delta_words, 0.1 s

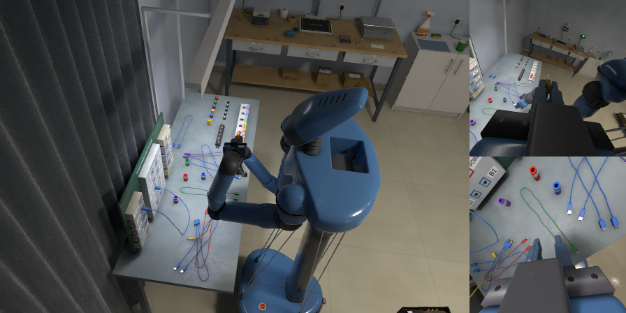R 11 1489 1334, -44 89 12, 57 18 80, 29. L 66 1040 1137, 18 24 95, 98 -14 -15, 12. Base. Camera 1686, 3 71 70, 100 -5 0

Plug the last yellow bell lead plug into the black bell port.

R right 28 down 30 near 22 tipnear 9 cw 15 tipright 7 L right 3 up 30 away 2 tipaway 2 cw 1 tipleft 2 close 12 B500500500
